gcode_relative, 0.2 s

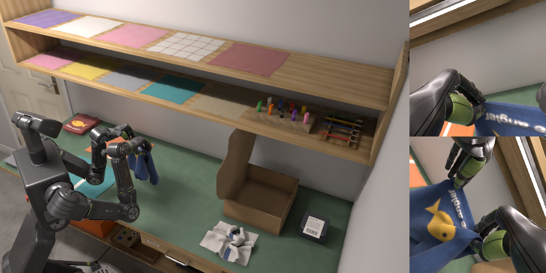R 480 -12 317, 54 -2 -84, 60 71 37, 1, tips 17 42 123, 22 58 125, 4 58 125, -13 53 122, -28 55 109. L 481 125 321, 55 -3 -84, -66 -63 -41, 0, tips 15 -39 123, 21 -53 126, 4 -53 126, -13 -47 122, -28 -49 109. Base. Camera -27 -1315 1384, 45 68 -58, 83 -55 0

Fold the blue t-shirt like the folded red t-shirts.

T1 G91 G1 X-0.9 Y-2.2 Z0.4 A0.0 B0.0 C0.0 S0.0
T2 G91 G1 X-0.9 Y-2.2 Z0.6
M100 (base) -6.0 -29.3 2.4
